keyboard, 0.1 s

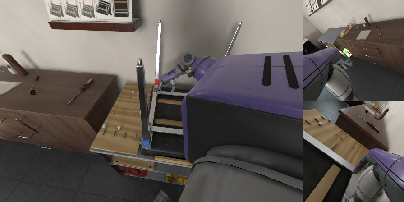R 97 413 513, 1 100 1, -99 1 11, 38, tips 15 10 124, 15 83 126, 6 43 74, -10 40 66. L -520 -58 -176, 0 100 0, 77 0 -64, 96, tips 15 12 123, 21 -106 124, 4 -106 125, -13 -107 122. Base. Head -50 45. Camera 534, 0 71 71, 100 0 0

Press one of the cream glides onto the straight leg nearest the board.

R> a9 r2 s15 q6 x1
